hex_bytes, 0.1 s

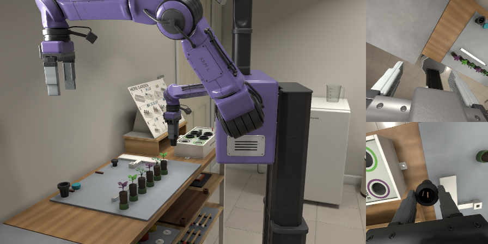R -54 473 1624, -1 100 -1, -38 -1 -92, 44. L -326 129 912, 0 100 0, 7 0 100, 94. Base. Camera 613, 0 24 97, 100 1 0

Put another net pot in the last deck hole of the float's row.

8C16D27F1800800800959800800800800800800000800800800
